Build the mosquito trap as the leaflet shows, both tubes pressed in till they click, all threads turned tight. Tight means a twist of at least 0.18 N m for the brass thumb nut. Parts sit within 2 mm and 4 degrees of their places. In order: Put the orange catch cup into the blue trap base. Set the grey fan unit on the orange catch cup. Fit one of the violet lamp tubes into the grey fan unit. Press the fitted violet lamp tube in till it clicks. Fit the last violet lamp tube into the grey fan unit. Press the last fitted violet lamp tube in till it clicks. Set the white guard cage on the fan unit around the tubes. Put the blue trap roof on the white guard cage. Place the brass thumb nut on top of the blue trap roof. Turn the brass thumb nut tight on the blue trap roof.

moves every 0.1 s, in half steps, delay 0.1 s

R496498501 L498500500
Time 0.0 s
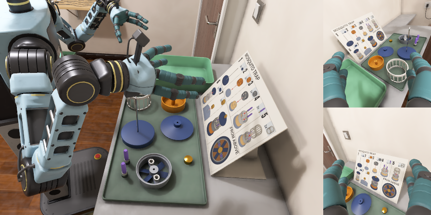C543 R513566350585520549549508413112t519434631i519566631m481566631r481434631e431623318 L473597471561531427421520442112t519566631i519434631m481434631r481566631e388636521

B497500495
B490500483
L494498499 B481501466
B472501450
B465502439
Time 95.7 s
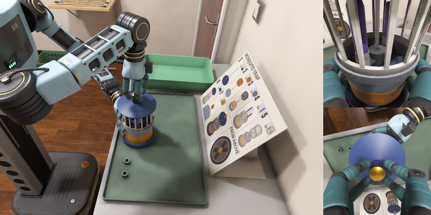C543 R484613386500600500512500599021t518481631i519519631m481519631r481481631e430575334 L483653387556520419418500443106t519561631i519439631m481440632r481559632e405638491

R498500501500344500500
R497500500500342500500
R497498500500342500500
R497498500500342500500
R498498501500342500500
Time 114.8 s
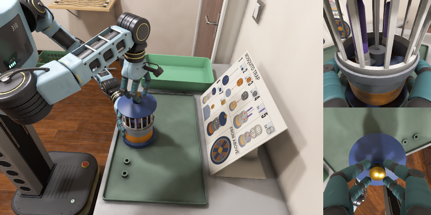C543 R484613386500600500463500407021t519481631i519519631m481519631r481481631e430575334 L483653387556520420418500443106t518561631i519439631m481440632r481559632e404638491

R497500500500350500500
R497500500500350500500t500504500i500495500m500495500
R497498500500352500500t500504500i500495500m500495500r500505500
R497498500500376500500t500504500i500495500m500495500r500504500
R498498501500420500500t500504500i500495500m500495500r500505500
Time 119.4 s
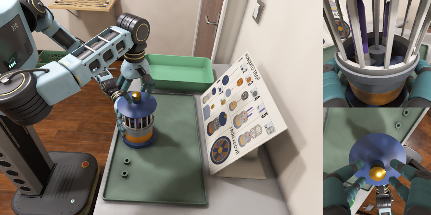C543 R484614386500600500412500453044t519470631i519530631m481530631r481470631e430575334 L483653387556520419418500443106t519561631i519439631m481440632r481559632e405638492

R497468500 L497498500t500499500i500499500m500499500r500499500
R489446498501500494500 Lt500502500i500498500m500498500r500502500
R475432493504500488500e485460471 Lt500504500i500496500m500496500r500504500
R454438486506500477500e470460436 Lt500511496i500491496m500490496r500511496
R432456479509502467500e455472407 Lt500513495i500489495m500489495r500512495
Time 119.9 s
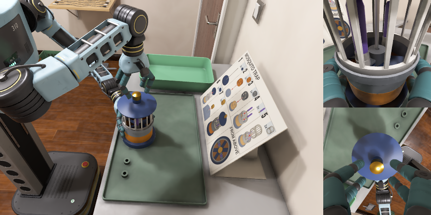C543 R483607386503600501412503453044t519470631i519530631m481530631r481470631e429572333 L483653387556521419418500443112t519564631i519435631m481437632r481562632e404638492

R415474476511500460500 Lt500510495i500492496
R407482475513500456500 Lt500503498i500496498
R407486475513500456500 Lt500499500
R411486477512500458500
R427490483510500466500
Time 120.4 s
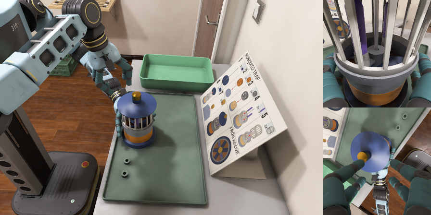C543 R469600382530595507416530455044t519470631i519530631m481530631r481470631e418569313 L483653387556521419418500443112t519575626i519426627m481427627r481573627e404638492

R446494489507500475500
R469496495
R484498499
hold
hold
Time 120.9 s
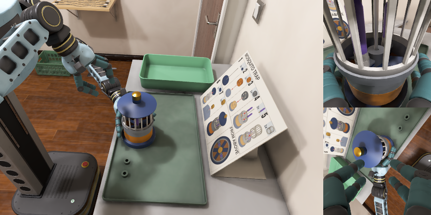C543 R459599379546588511423546456044t519470631i519530631m481530631r481470631e409571304 L483653387556521420418500443112t519574627i519426626m481426627r481574627e405638491

L498498501
hold
hold
hold
R500498503
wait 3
L491496511
L482492523
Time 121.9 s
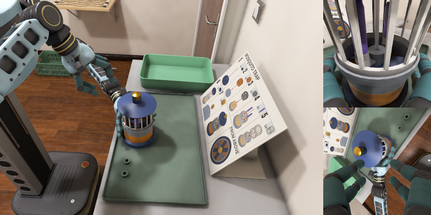C543 R459599379546588511422546456044t519470631i519530631m481530631r481470631e409570304 L483653387556521420418500443112t519574627i519426626m481426627r481574627e405638491

L465486544
L452478563
L442470577
L438460582
L438450582
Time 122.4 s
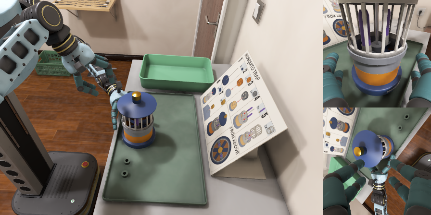C543 R459599379546588511423546456044t519470631i519530631m481530631r481470631e409570304 L476650396556521420418500443112t519574627i519426626m481426627r481574627e398637501

L440446578
L450452562
L465464544
L478478525
hold
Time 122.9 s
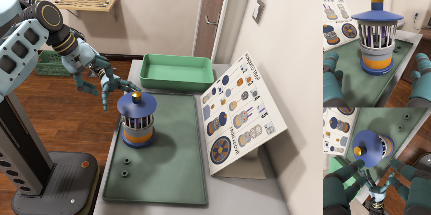C543 R459598380546588511423546456044t519470631i519530631m481530631r481470631e409571304 L466641411556521420418500443112t519574627i519426626m481426627r481574627e389632516

hold
hold
hold
hold
hold
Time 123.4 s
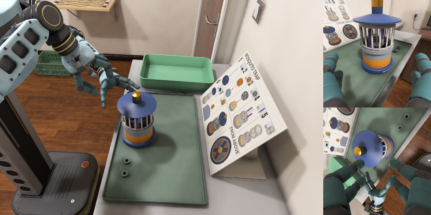C543 R459599379546588511422546456044t519470631i519530631m481530631r481470631e409570304 L465640412556521420418500443112t519574627i519426626m481426627r481574627e388630517

hold
hold
hold
hold
hold
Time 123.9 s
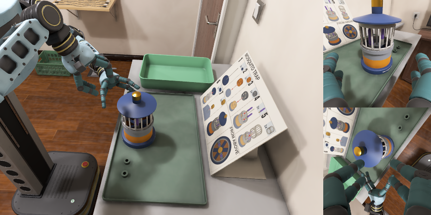C543 R459598379546588511422546456044t519470631i519530631m481530631r481470631e409570304 L465640412556521420418500443112t519574627i519426626m481426627r481574627e388630517

done
